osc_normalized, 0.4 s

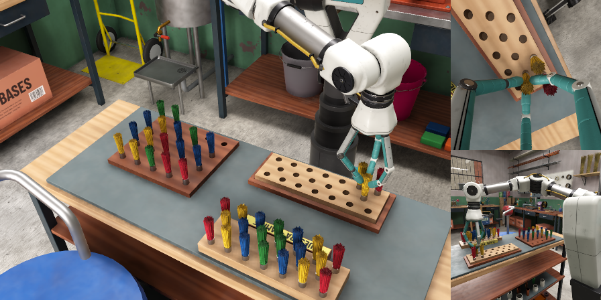R 517 212 947, -1 3 -100, -43 90 3, 13, tips 0 -11 197, 12 6 198, -12 7 198. Base. Camera 1303 336 1659, -66 -40 -63, -47 88 -6

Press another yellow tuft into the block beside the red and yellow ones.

[0.006, 0.006, 0.072, 0.000, 0.000, 0.000, 0.81, 0.000, -0.130, 0.043, 0.165, 0.096, 0.068, -0.166, 0.101, 0.069, -0.002, 0.000, 0.000]
